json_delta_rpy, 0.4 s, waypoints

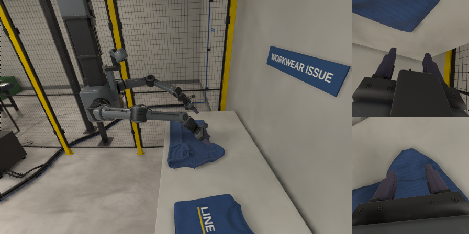R 793 -332 943, 68 -2 -73, -19 -97 -14, 60. L 803 181 917, 67 -3 -74, -3 100 -7, 59. Base. Camera 502 -1300 1713, 5 87 -49, 100 -9 -5

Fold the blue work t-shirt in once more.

{"right": {"position": {"x": 14.1, "y": 3.9, "z": 2.3}, "rotation": {"roll": -8.9, "pitch": -1.9, "yaw": 5.5}}, "left": {"position": {"x": 15.5, "y": -2.8, "z": 5.9}, "rotation": {"roll": 4.0, "pitch": -3.9, "yaw": -7.2}}, "base": {"forward": 0.2, "left": 0.0, "turn_left": 0.0}}
